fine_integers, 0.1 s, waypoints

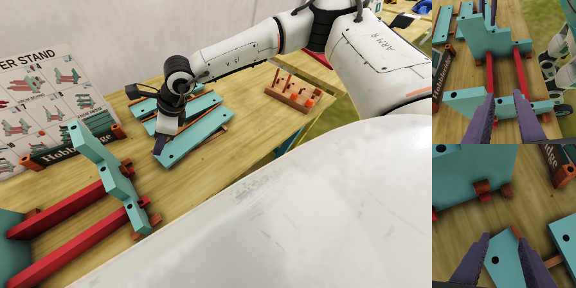R 479 -29 99, 19 40 -90, 90 -43 0, 47. L 374 451 291, 8 -68 -73, -99 -11 0, 30. Base. Head -31 55. Camera 132 -38 516, 49 -30 -82, -52 -85 0
47855,-2851,9905,-24063,-15203,-5571,4738,37422,45084,29094,18930,-16925,7527,3038,0,0,0,-5489,9585

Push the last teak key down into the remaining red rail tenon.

47694,-8370,10014,-26095,-12577,-5813,4738,37372,45030,29018,18992,-16868,7603,3038,-10,7,2,-5345,9573
